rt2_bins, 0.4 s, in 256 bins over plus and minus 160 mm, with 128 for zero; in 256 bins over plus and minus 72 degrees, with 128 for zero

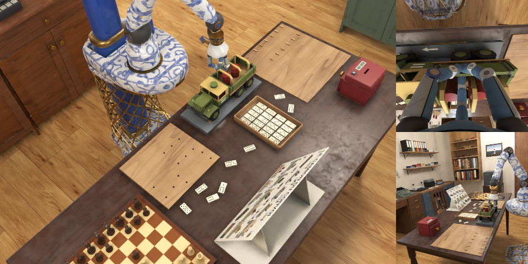R 334 189 127, 7 2 -100, 56 83 6, 3, tips 0 -8 145, 6 1 145, -13 7 146. Base. Camera 1156 -804 1398, -42 42 -80, 76 65 -6

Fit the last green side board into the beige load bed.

0 128 128 122 128 128 128 255 128 128 128 128 128 128 128 128 128 128 128 128
